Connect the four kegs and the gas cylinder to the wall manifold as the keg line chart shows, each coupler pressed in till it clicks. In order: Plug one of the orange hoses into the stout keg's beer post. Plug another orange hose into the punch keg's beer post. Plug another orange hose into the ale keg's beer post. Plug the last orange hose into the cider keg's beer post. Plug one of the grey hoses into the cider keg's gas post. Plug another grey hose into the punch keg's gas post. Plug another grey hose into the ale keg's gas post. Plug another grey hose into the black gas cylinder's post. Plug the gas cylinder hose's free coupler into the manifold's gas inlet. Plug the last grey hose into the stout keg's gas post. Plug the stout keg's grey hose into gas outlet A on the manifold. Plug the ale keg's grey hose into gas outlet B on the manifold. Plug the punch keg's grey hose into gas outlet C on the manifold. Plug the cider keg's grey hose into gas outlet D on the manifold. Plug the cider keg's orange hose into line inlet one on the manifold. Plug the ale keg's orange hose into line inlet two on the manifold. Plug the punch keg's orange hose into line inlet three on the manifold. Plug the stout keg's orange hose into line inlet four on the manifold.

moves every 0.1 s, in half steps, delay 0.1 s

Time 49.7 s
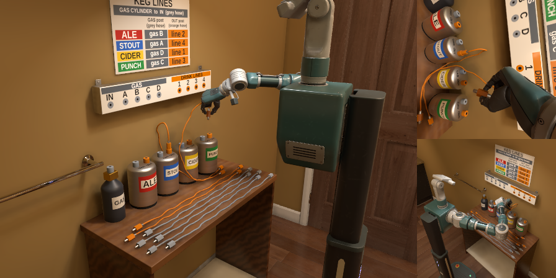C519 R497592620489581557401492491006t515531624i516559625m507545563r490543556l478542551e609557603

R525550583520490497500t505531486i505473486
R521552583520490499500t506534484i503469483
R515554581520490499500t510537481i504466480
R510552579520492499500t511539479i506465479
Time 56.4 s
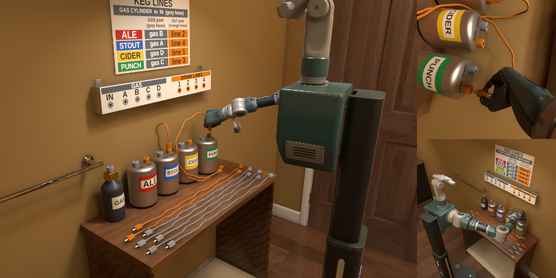C519 R498620658480560577403498476005t515532624i516560625m507545563r489544555l477542551e606564603

hold
hold
hold
hold
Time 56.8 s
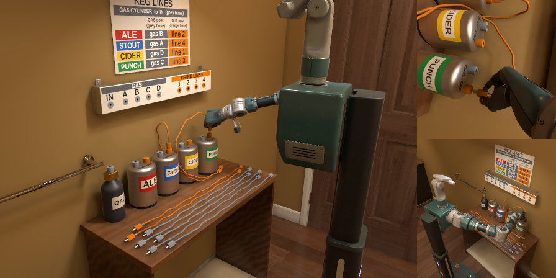C519 R498620658480560577403498476005t515532624i516560625m507545563r489544555l477542551e606564603

hold
hold
hold
hold
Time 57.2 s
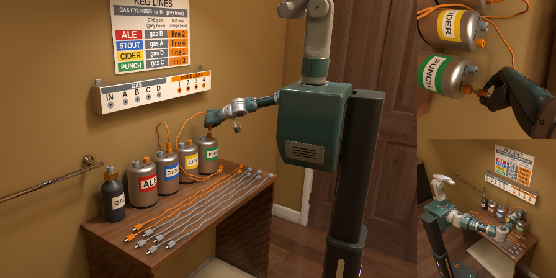C519 R498620658480560577403498476005t516532624i516560625m507545563r489544555l477542551e606564603

hold
hold
hold
hold
hold
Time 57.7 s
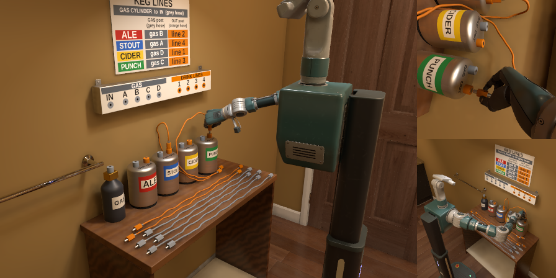C519 R498620658480560577403498476005t516532624i516560625m507545563r489544555l477542551e606564603

hold
hold
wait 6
R501502496499500504500
R503504497498500506500
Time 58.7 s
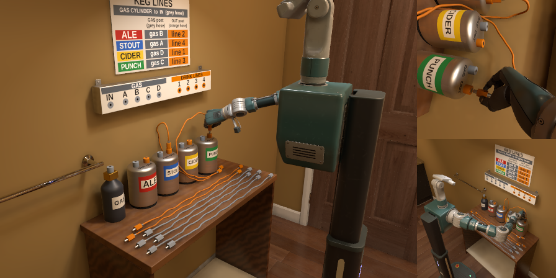C519 R498620658480560577403498476005t516532624i516560625m507545563r489544555l477542551e606564603

R503508499
R503508499
R501510496
R501508496
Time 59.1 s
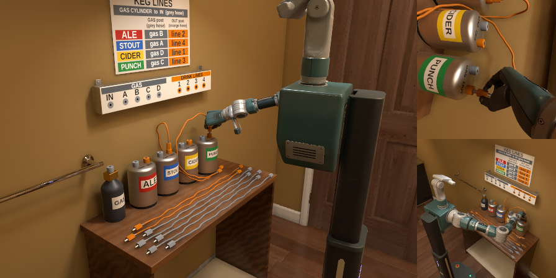C519 R499622659479561577403496476005t516532624i516560625m507546563r489544555l477542551e606565603

R503510497
R503512497t503522491i503480492
Rt504526489i504476490
Rt505530486i505472486
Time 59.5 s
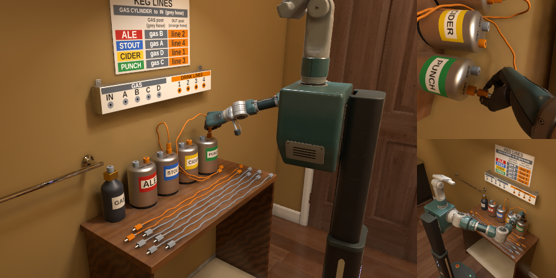C519 R499623658478560577403495476005t515533624i516560625m507546563r489544555l477542551e606566603

Rt506533484i507468483
Rt507536481i508465480
R503504497t507537480i508463479
R505508498
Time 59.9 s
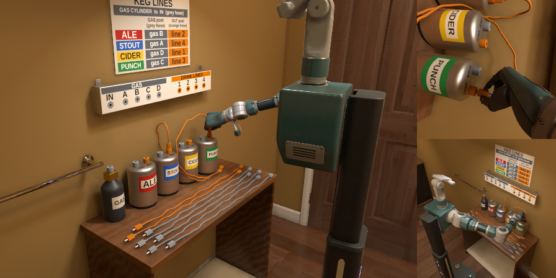C519 R499624658478560577403496476004t515534624i516560625m507546563r489544555l477542551e606566603

R505512498
R507518498
R506522500
R508524501
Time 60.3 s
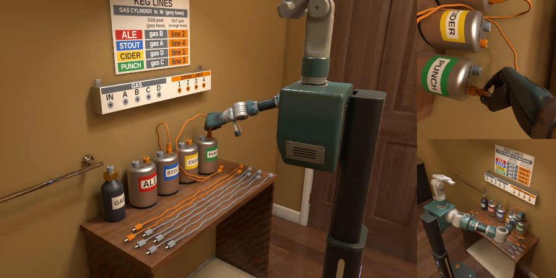C519 R499624658478560577403495476003t514535623i515561625m507546563r489544555l477542551e606567603

R508526501
R508526501t508534482i508461478
hold
hold
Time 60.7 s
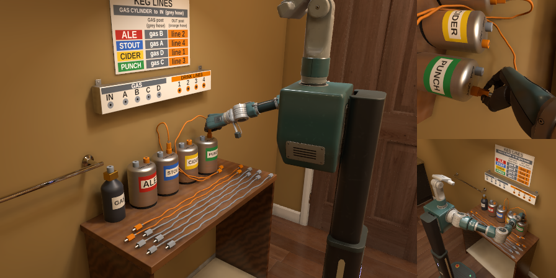C519 R499626658477560577403494476003t513536623i515562625m507546563r489544555l477542551e606568602

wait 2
R506516500t504518493i504478492
R504512500t500499500i500499500
R504508500i500501500
R501504498t501498500i500501500
R500494496t501498500i500500499
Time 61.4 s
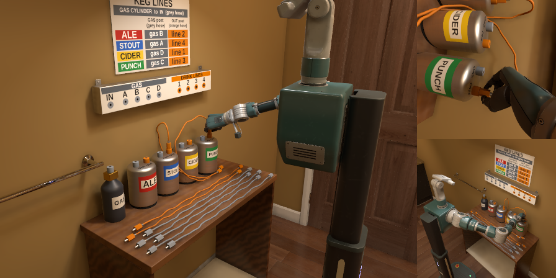C519 R499627659478560577403495476005t513535623i515565626m507546563r489544555l477542551e605568602

R500488489t500497500i500501499
R501484486t500497500i500502499
R504482478
R506480464497502501500r500500501
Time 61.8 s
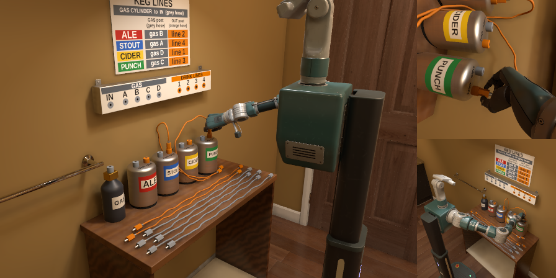C519 R499626658479561577403496476009t513532623i515566625m507546563r489544555l477542551e606567602

R509480450495504502500t501497501i500499501m500499505l500500503
R508480432491506501500m499499506r500498503l501498505
R508486419485508500500m499500506r501497507l501498506
R505494407478510502500t501499501m500500502r500499504l501499503
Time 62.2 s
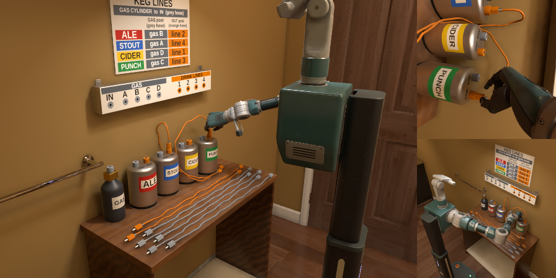C519 R501622649480563575402494479012t514529623i515567626m507544567r489543557l477541553e610565602

R503502400473512504500m500500502r501497504l501500502
R498508396471514503500m500500502r500499503l501500502
R491508398469514503500r500499503l500500502
R480510399469514503500m500500502
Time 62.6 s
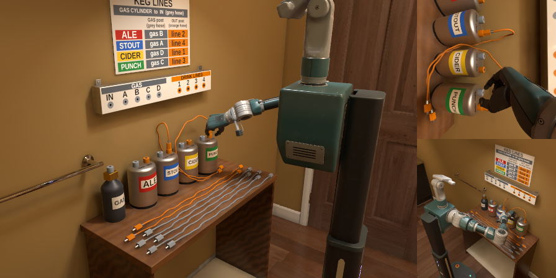C519 R501622629484575564401489489013t515528624i515566626m506544570r490540563l479540557e612565601

R469512404469514503500m500500502r500500502l500499501
R458514404469514503500m500500502
R453514406469514503500m500500502e439524506
R450514409471514503500e437530503
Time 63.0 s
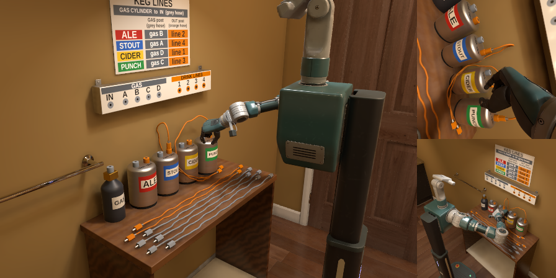C519 R496625608488588547401486501012t515528624i515566626m506544572r490540566l478539559e605570602

R449514411471514503500m500499501e434532499
R450516409471514503500
R450514409471514503500
R448516408471514503500
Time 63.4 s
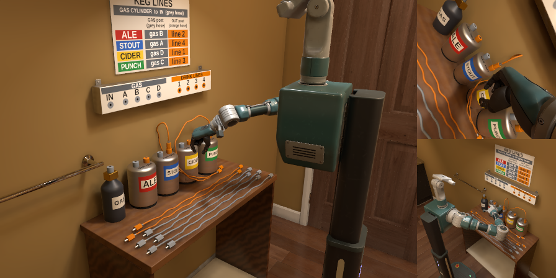C519 R485629589490595528402486515012t515528624i515566626m506543574r490540566l478539559e591576602

R448516408469516503500
R449516411469516503500
R449518411471514503500e439538476
R449520411470514505500e440538472
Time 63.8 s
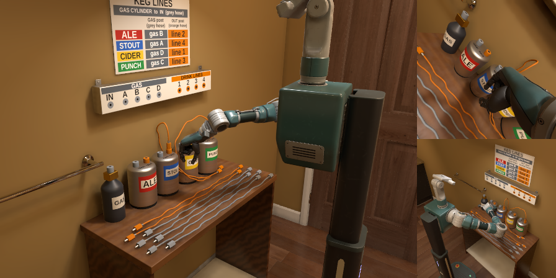C519 R475632570490599507405489528012t515528624i515566626m506543574r490540566l478539559e577586598

R449522411470514505500e442540466
R450528415471514503500e446544462
R448534419471514503500e449546456
R446540420470514505500e453548451
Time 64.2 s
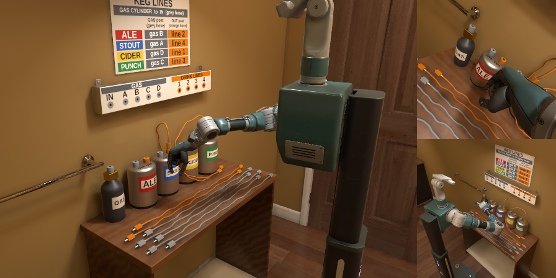C519 R464637552488598487408494540012t515528624i515566626m506543574r490540566l478539559e564594592

R445542422470514505500e456548448
R446544425471516503500e457546444
R446548425471516503500e462546440
R447550427470514505500e465544437
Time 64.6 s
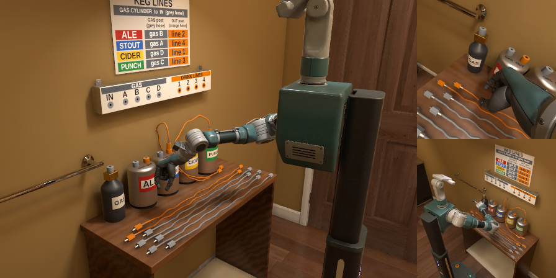C519 R452646536483593468413501550012t515528624i515566626m506543574r490540566l478539559e555604581

R449554434470514505500e471542437
R453558449474514505500e476536441
R459558462479512505500
R470554477484508502500
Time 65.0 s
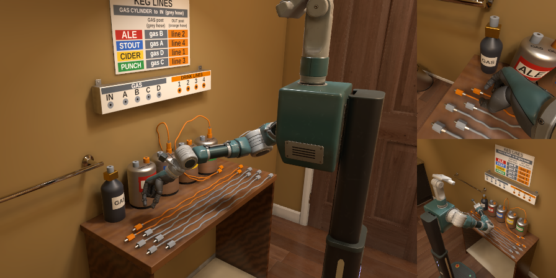C519 R441657522477584451418511557012t515528624i515566626m506543574r490540566l478539559e548612568

R480546490488506502500
R487530499
R493518502
R497508501
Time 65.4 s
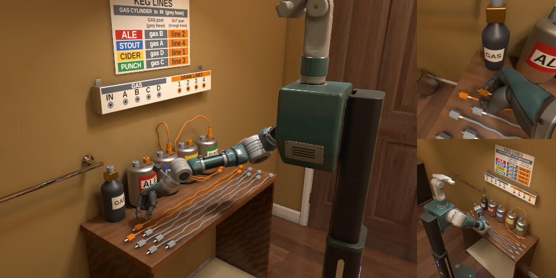C519 R436666519474579444421515559012t515528624i515566626m506543574r490540566l478539559e546615561

hold
hold
R496508499
R492516499
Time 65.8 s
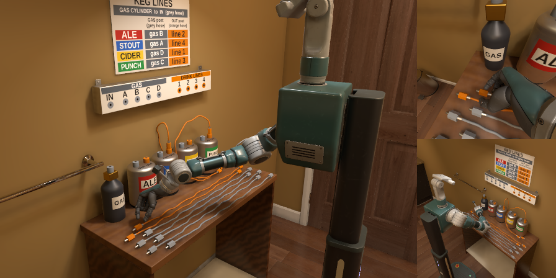C519 R435667519473579445421515559012t515528624i515566626m506543574r490540566l478539559e546616561

R487528501
R487534501
R491536501
R496530500
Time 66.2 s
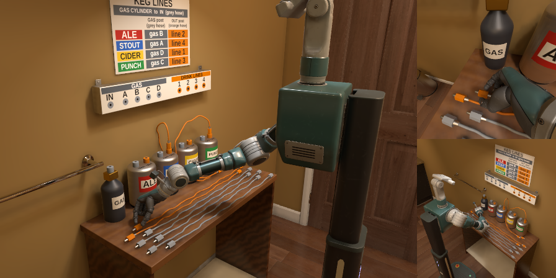C519 R432673520473579445421515559012t515528624i515566626m506543574r490540566l478539559e543616558

R497522501
R500514500
hold
R501510496i499503500
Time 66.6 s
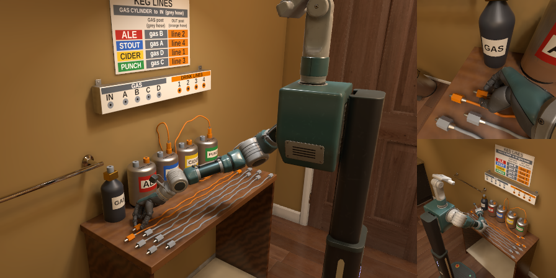C519 R432676520473579445421514559011t515528624i516564625m506543574r490540566l478539559e542616556

hold
hold
Rt500503500i499502501
Rt500506500i499500501
Ri499499501
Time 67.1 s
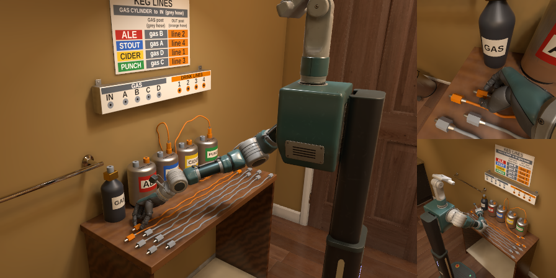C519 R431677520473579445421514559010t515528625i516563624m506543574r490540566l478539559e542616555

Rt500502500i499502501
Rt502516495i502487496m500500499r500501498l501500499
Rt504531486i505473487m500500497r500500497l501500497
Rt505540478i507464479r500500497
Rm500500497r500500497l501500497
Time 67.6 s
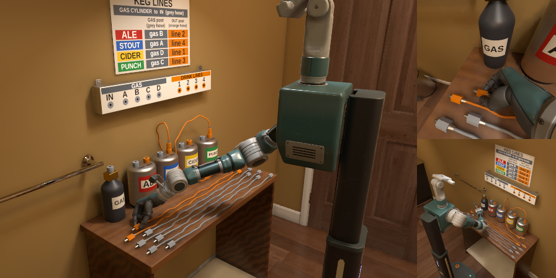C519 R431677520473579445421514559005t516533624i516561625m507543573r490540564l479539558e542616555

Rt505539480i507464480m500500497r500500497l501501497
R505502498m500500497r500500497
R506498496t505539479m500500497r500500497l500500498
R506488496m500500497r500501497l500500498
